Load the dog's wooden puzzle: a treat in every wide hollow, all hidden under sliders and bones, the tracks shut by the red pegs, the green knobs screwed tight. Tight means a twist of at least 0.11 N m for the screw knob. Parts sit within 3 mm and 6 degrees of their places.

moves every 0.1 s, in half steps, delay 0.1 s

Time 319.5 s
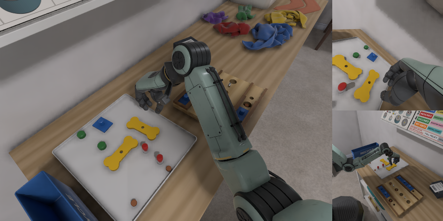C552 R483618349501600500417501556024t519534649i531578650m508578650r487549580e544594265

R397500498501494502500
R395502497501492502500
R396504495501494502500
R398506496502494501500
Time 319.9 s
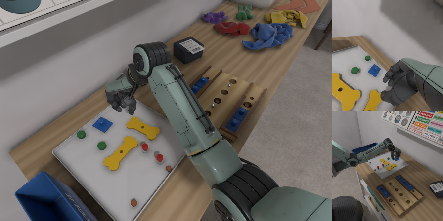C552 R459618349500600500414500551024t519534649i531578650m508578650r487549580e532587269

R408512496502494501500
R424518498
R449522499
R473520501501500502500
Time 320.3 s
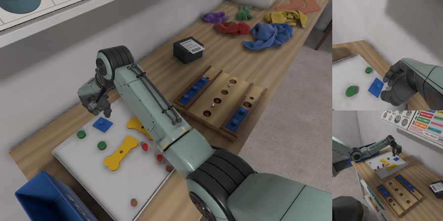C552 R439621348501600500412501548024t519534649i531578650m508578650r487549580e521579272

R489514501
R498506501
hold
hold
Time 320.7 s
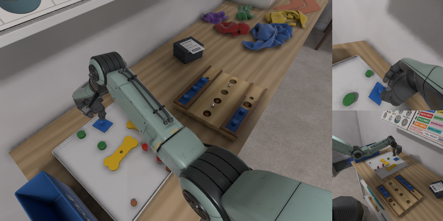C552 R435624348500600500412500548024t519534649i531578650m508578650r487549580e519578273

hold
hold
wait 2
R499514502
R498528506
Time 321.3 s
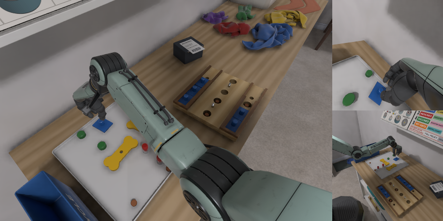C552 R435624348500600501412500548024t519534649i531578650m508578650r487549580e519578273

R498540506498502499500
R499542502
R500534500
R500520500
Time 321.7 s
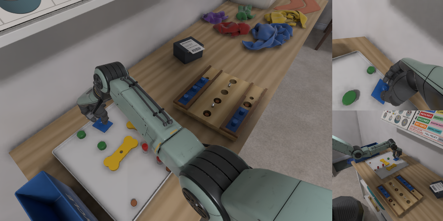C552 R435633349501600499412501548024t519534649i531578650m508578650r487549580e519577273

R502508501
hold
R500500500
hold
Rt500503500i500498500m500498500
Rt500506500i500495500m500494500
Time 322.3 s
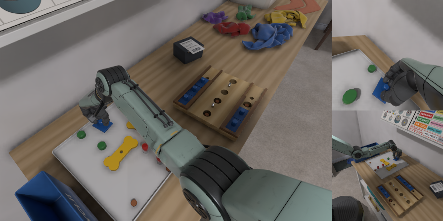C552 R435634349500600500412500548024t519534649i531578650m508578650r487549580e519578273

hold
Rt500505500i499494500m500494500
Rt500505500i499494500m500494500
Rt500505500i500494500m500494500
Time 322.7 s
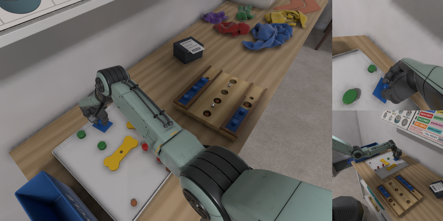C552 R435634349500600500412500548013t519540649i531573650m508572650r487549580e519578273

Rt500503499i500499499m500499499
Rt501507498i499498499m500498498r500500498
Rt501509497r500500496
Rt501506498i499497499
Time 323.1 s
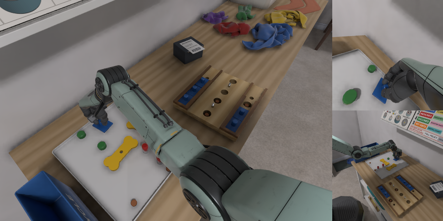C552 R435634349500600500412500548010t519541649i531571650m508570650r487549579e519578273

Rr500500496
R500498500t500505498r500500497
R500484500r500500497
R502464501r500501497
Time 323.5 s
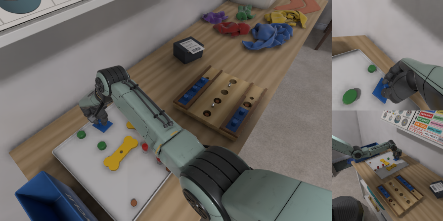C552 R435634349500600500412500548010t520541649i531571650m508570650r487549574e519578273

R512438503
R526420505t500506499r500501497
R555426511499506502500m500497499
R582446518498514501500t501508498i500496498m500496498r500501497
